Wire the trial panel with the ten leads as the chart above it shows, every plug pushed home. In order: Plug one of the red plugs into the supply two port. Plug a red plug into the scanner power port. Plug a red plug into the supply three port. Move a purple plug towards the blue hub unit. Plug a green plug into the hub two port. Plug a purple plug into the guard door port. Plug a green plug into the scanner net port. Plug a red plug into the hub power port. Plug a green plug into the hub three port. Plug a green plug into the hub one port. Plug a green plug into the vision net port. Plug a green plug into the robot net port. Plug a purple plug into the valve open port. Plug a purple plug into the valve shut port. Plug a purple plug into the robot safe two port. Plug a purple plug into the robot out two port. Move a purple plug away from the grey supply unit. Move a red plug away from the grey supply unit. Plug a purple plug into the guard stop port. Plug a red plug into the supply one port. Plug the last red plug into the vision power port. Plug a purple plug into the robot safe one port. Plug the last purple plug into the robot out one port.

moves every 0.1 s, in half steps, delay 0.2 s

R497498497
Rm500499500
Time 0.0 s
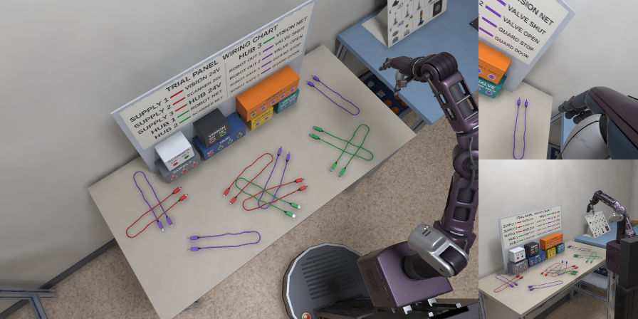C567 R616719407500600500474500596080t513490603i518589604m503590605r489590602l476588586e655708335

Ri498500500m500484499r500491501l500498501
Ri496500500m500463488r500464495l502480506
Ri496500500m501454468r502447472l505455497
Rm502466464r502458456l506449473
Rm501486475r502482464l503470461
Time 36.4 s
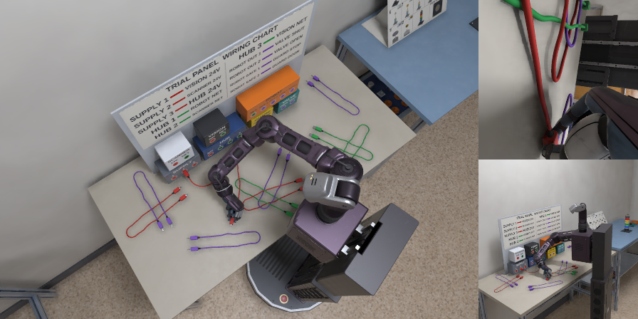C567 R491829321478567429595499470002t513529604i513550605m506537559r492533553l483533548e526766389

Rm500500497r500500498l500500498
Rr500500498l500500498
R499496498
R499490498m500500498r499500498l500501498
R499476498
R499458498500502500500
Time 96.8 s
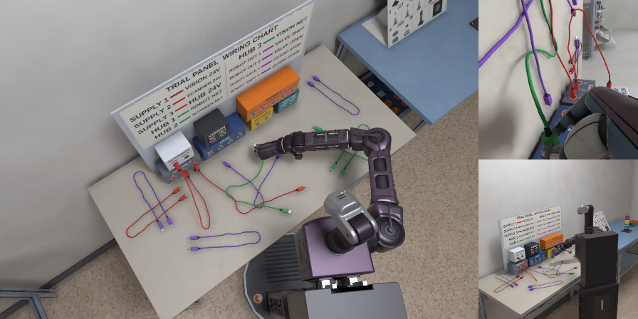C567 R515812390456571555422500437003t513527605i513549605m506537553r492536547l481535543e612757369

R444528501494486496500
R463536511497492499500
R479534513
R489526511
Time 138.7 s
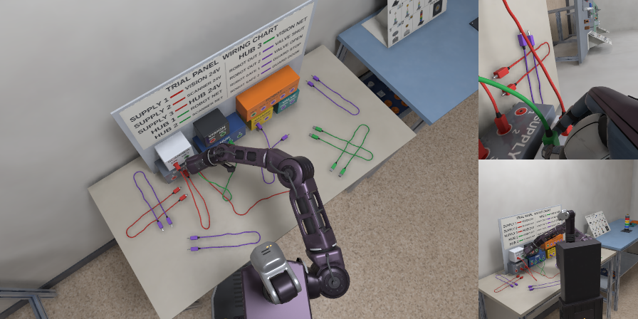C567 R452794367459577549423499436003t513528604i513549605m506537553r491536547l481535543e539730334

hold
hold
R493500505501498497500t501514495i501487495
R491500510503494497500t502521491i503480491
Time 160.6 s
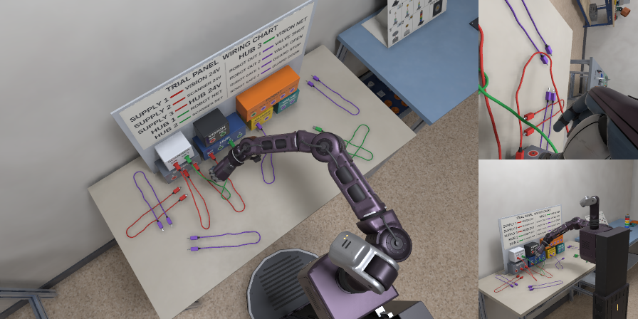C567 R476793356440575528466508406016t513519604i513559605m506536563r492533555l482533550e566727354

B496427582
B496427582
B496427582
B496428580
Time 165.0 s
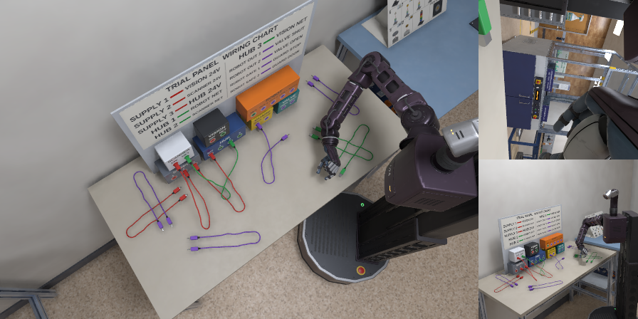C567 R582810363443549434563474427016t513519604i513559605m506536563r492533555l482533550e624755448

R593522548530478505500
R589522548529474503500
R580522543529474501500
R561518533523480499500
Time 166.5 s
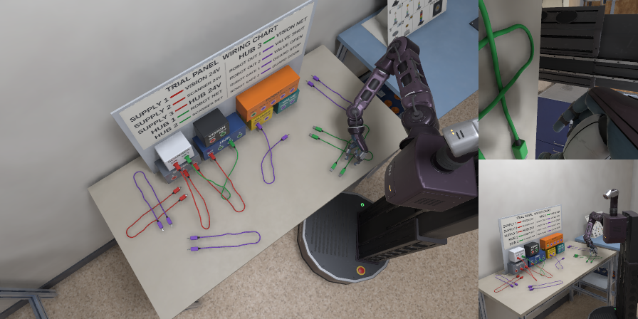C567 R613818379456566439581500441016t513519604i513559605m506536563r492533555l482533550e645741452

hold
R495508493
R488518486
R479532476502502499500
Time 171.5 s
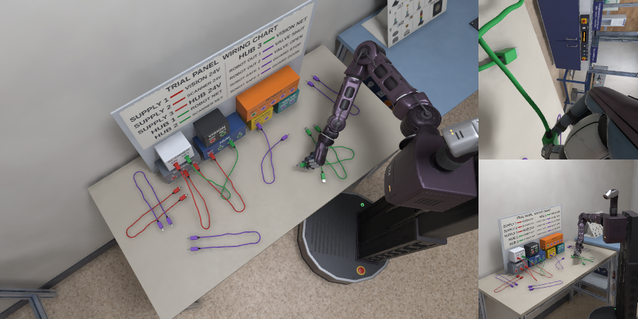C567 R562811373427567489513498401003t513528604i514549605m506537553r492536547l482535543e615741448

R442488480500530500500e455514475
R460492486500522500500
R477494492500514500500
hold
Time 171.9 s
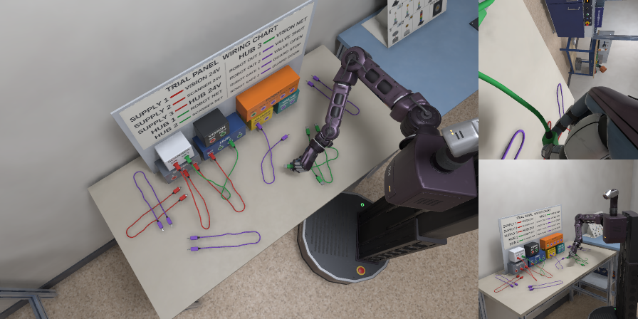C567 R550809370426567506491499400003t513528604i514549605m506537553r492536547l482535543e603741443

hold
hold
hold
hold
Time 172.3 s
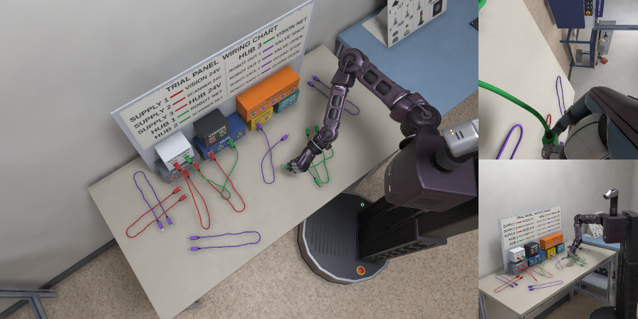C567 R548809369426567509486499401003t513528604i514549605m506537553r492536547l482535543e600742441

hold
hold
hold
hold
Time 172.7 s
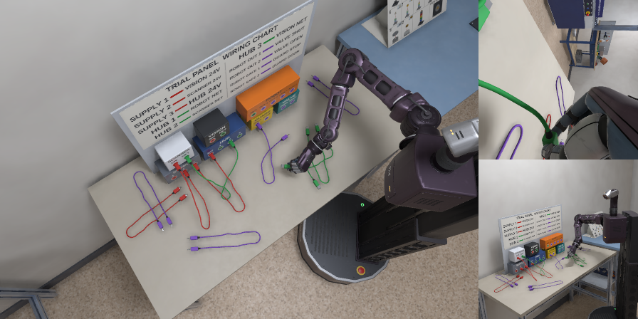C567 R548809369426567509486499401003t513528604i514549605m506537553r492536547l482535543e600742441

Rt502512496i501490497
hold
hold
hold
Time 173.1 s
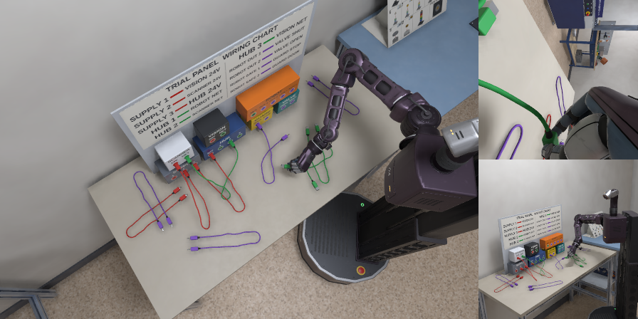C567 R548809369426567509486499401003t513528604i513550605m506537553r492536547l482535543e600742441

hold
hold
hold
hold
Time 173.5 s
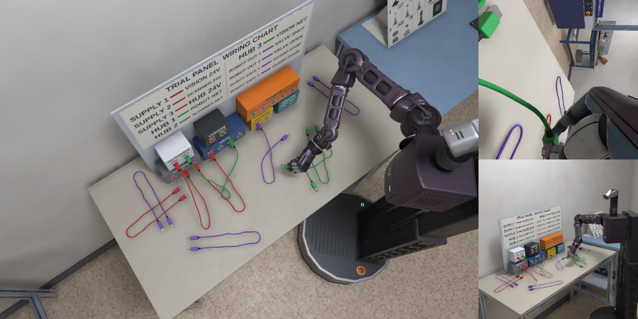C567 R548809369426567509486499401003t513528604i513550605m506537553r492536547l482535543e600742441

hold
hold
Ri502488496
hold
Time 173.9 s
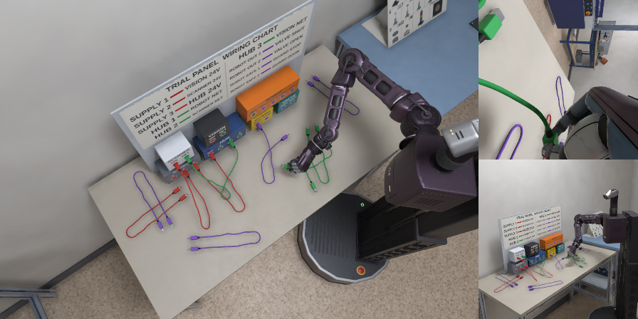C567 R548809369426567509486499401003t513528604i513550605m506537553r492536547l482535543e600742441

hold
hold
hold
hold
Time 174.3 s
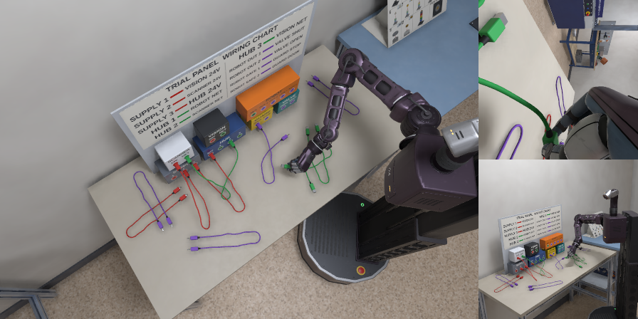C567 R548809369426567509486499401002t513528604i513550605m506537553r492536547l482535543e600742441

hold
R491500499500504500500
R479500502500512500500
R459502510500522500500
R443504515500530500500
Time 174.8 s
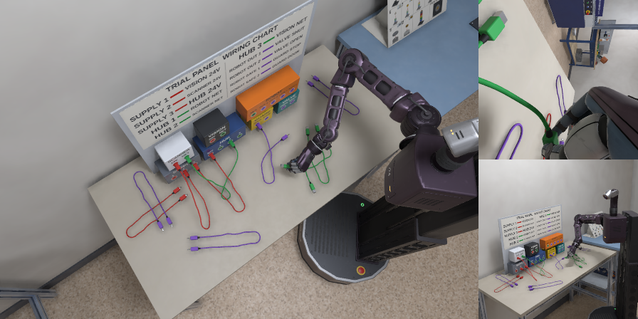C567 R547809370426567510485499401002t513528604i513550605m506537553r492536547l482535543e600742441

R432504519500536500500
R428504519501538502500e459506469
R427504521501538502500e459504467
R428504525501540502500
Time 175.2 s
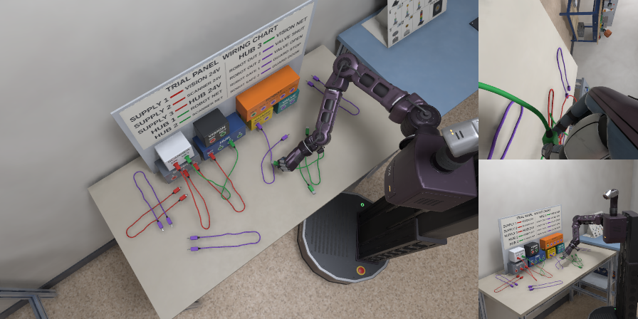C567 R536810373430567525465498406003t513528604i513550605m506537553r492536547l482535543e595743437

R436504533500540500500
R441504541500540500500
R449506549500538500500
R452508552501538502500
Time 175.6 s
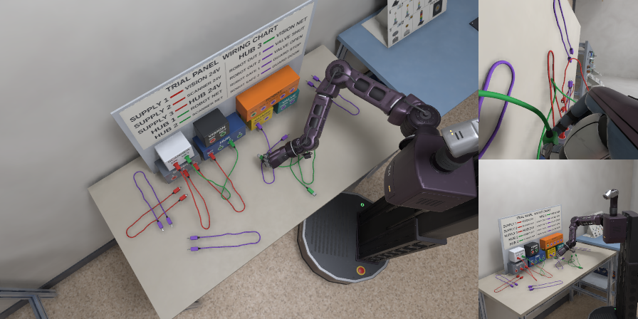C567 R522811380439567543441498419002t513528604i513550605m506537553r492536547l482535543e588744431

R458514552501534502500e484506483
R462520546500526500500
R470532538500516500500
R479538528500508500500
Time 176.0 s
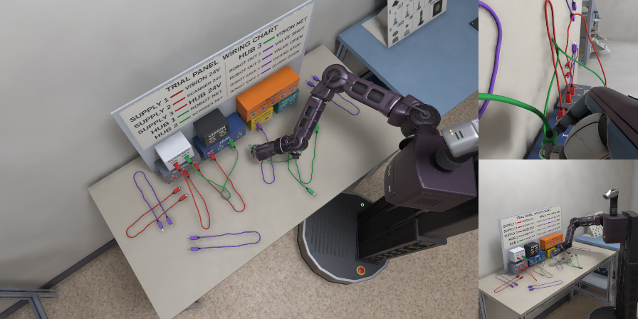C567 R513813391451567556424498435002t513528604i513550605m506537553r492536547l482535543e585746428

R487532521
R492522512
hold
hold
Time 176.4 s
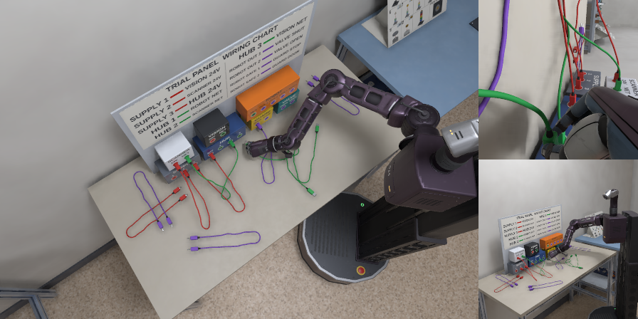C567 R509820397454567558420498440002t513528604i513550605m506537553r492536547l482535543e584751425

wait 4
R504498498
hold
hold
hold
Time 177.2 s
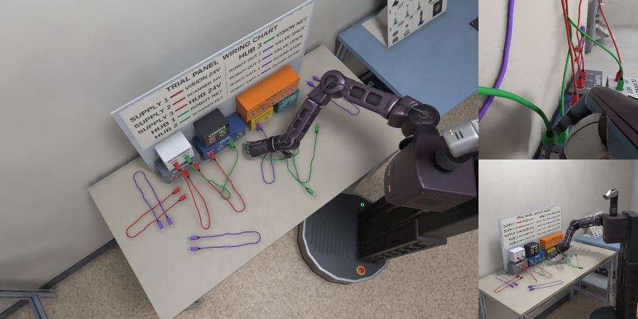C567 R509821397454567558420498439002t513528604i513550605m506537553r492536547l482535543e584751425

hold
hold
hold
hold
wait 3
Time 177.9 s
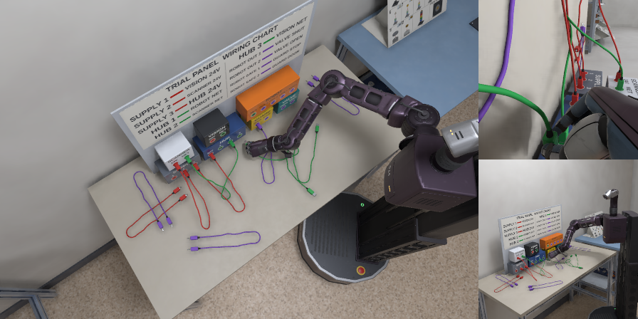C567 R509821397454567558420498439003t513528604i513550605m506537553r492536547l482535543e584751425

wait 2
R492498507499500498500
R483498518498500496500t501511497
R478496526
R479496528498500496500
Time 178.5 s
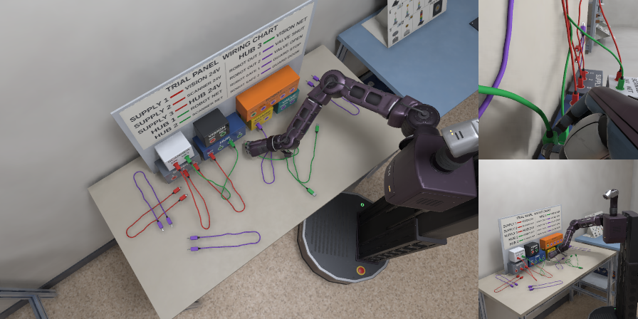C567 R508821398455568558420498440003t513528604i513550605m506537553r492536547l482535543e584751425

R482496525
R486498519499498498500
R492500512
R495498509502498499500
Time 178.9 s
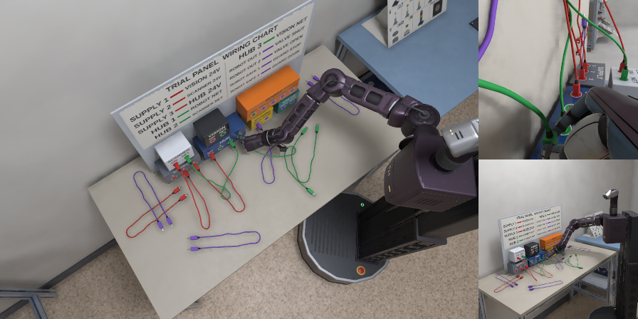C567 R503821403456569557421500439003t513528605i513550605m506537553r492536547l482535543e584749426

R497498503502498499500
R498498501502498499500
hold
hold
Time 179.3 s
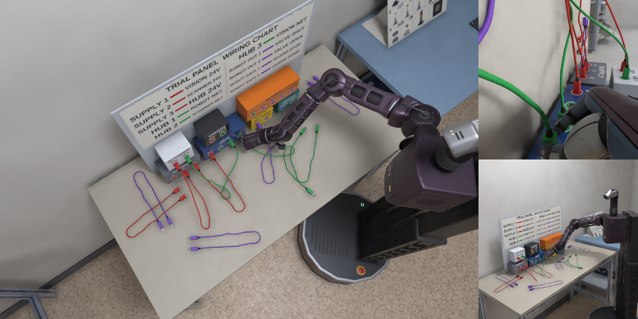C567 R503821404456569557421501438003t514528605i513550605m506537553r492536547l482535543e584749426

R496498506501498497500t500514495i502486495
R492498512505496496500t501522491i504479490
R489498515506492493500t502524490i505477489
R489498515506492493500t502525489i505476488
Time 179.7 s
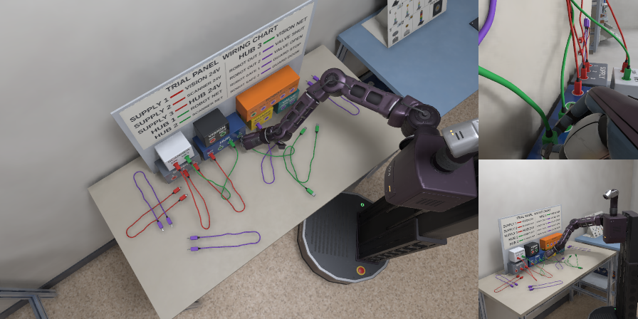C567 R502821405456569557422502437002t514528604i513549605m506537553r492536547l482535543e584749426

R488498518506492493500t501525489
R487500521505494496500t499524489
hold
R493500514502500499500
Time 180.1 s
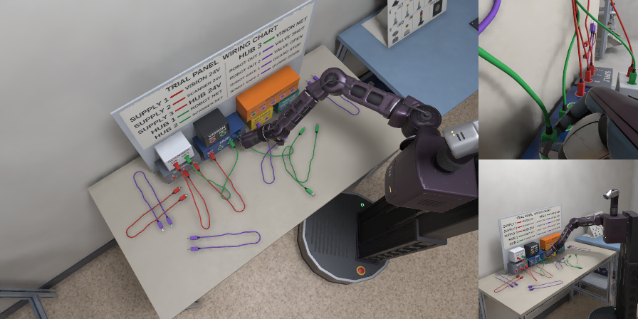C567 R501820407455569556427508432001t516529604i513549605m506537553r492536547l482535543e582746425

hold
hold
R496500506t497518493i503481492
R499500503t499506498i501493498
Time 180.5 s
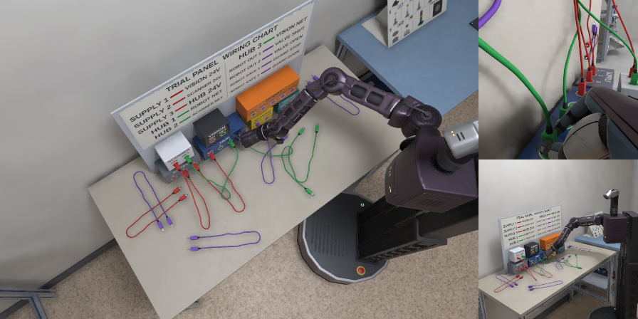C567 R501820407456570556427509432001t517529604i513549605m506537553r492536547l482535543e582745425

R502502499t500499500i498501500
R505502496502500499500t499497500i496503500
R505498496t500495500i499504500
R506492493t498491500i499509499m500500503r500500503l500499501e495488498
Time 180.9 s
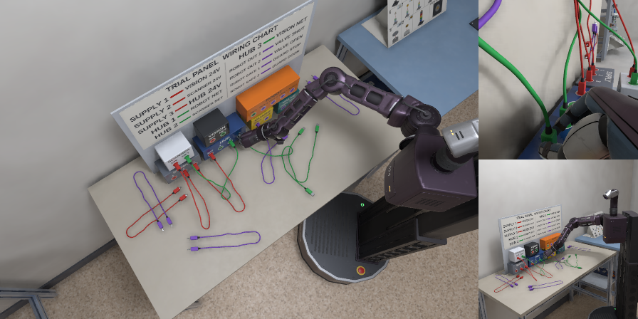C567 R501820407456569557427509432004t517528604i514551606m506537553r492536547l482535543e582745425

R508482488t497493500m500499504r500499503l500498505
R512470482i500504500m500498506r500498506l500499504
R519464477t498499500m500499506r500500503
R520458475m499500505r500500503l501500501
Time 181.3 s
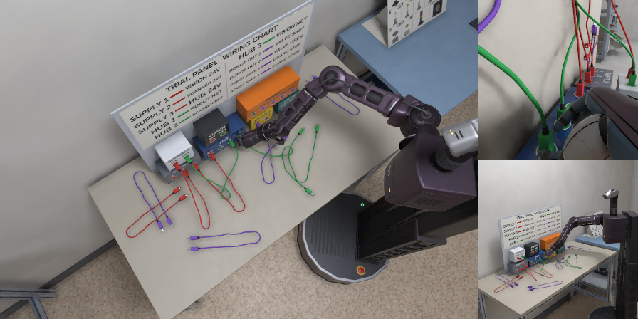C567 R502818405456569557427509432016t514519604i513560605m506536557r492534551l482533547e582742425

R519466477l500500501
R514474481m500501501r500500502l500500501
Rm500501501l500500501
R502494495r500500501l500500501
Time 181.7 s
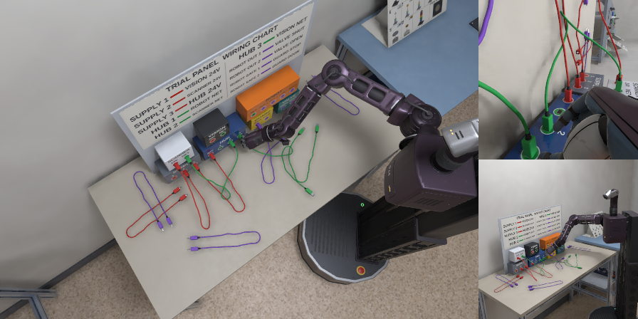C567 R506811401456569557427509432016t513519604i513560605m505536562r492534554l482533548e583738427

hold
Rr500499501l501500501
hold
B500502498
B502508491
B504517482
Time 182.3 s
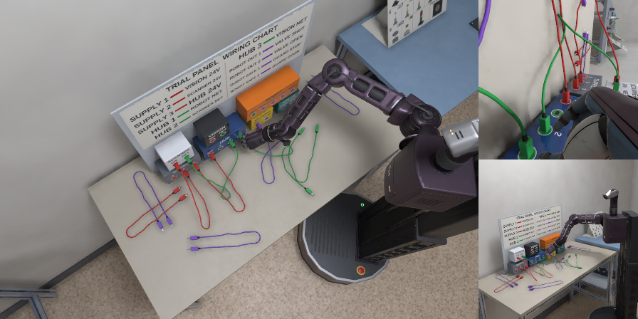C567 R506811401456569557427509432016t513519604i513560605m505537562r492534555l482533550e583737427

B507527472
B509536462
B512544453
B514550447
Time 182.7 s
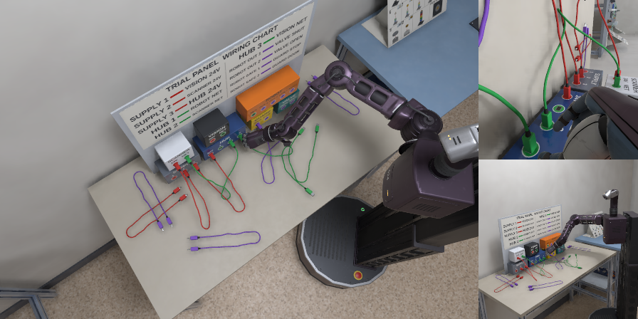C567 R507811402460569560422509438016t513519604i513560605m505537562r492534555l482533550e586737422

B516557439
B518562434
B519566430
B520569427
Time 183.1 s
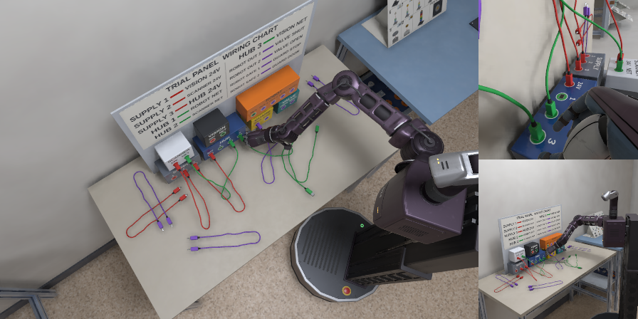C567 R510811404471569566413509452016t513519604i513560605m505537562r492534555l482533550e591737411

B520570425
B521569426
B520568428
B519564431
